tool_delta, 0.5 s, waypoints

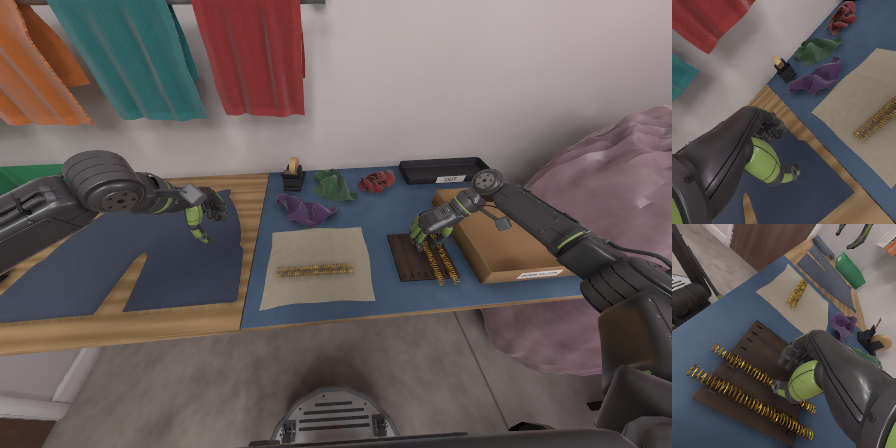R 266 518 408, 0 100 -1, -99 0 -11, 24, tips 15 27 125, 21 66 125, 4 66 125, -13 67 121, -28 68 109. L -281 375 350, 0 100 -1, -13 -1 -99, 52, tips 15 -13 124, 21 -80 125, 4 -80 125, -12 -81 122, -27 -83 109. Base. Head -3 46. Camera 1344, 0 72 69, 100 0 0

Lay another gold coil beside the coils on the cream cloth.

R501493503500500497500t500500500i500501500m500500500r500500500l500500500 L500500500500500500501t500500500i500499500m500500500r500500500l500500500 B500500500
